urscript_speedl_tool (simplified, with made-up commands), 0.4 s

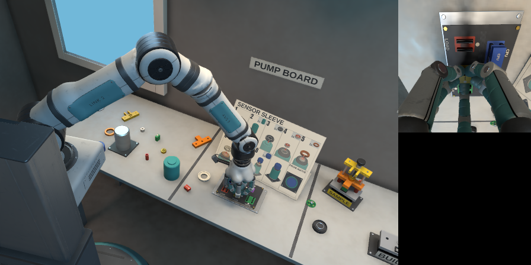R 203 953 758, 6 100 -2, 99 -6 15, 14, tips 0 -13 145, 12 -4 145, 9 13 146, -9 13 147, -14 -4 146. Base. Camera 1754, 4 67 74, 100 -6 0

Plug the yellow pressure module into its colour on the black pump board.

speedl(in_tool([0.004, -0.010, 0.025, 0.00, 0.00, 0.00]), a=5)
rq_move(228)
set_thumb([0.005, 0.010, -0.009])
set_index([-0.019, -0.012, -0.016])
set_middle([0.009, -0.007, 0.000])
set_ring([-0.002, 0.005, 0.010])
set_little([-0.003, -0.010, 0.010])
set_base([0.000, 0.000, 0.000])
